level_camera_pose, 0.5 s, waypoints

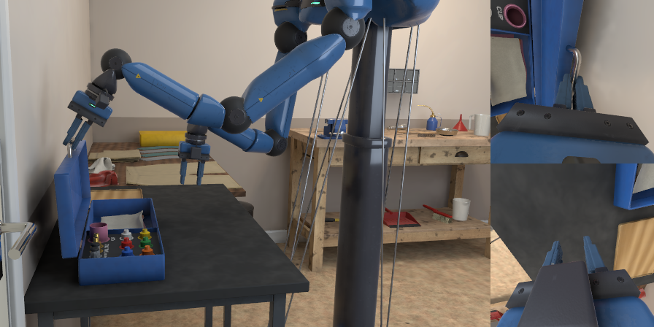R -166 349 1584, -10 99 -2, -97 -10 -23, 42. L -424 184 1233, -49 87 -12, -84 -50 -20, 10. Base. Camera 455, 1 18 98, 100 -3 0
R459587646490599498403490477042 L394546558451587488416450480010 B500500500

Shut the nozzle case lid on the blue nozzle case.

L407546562449585488417448480008
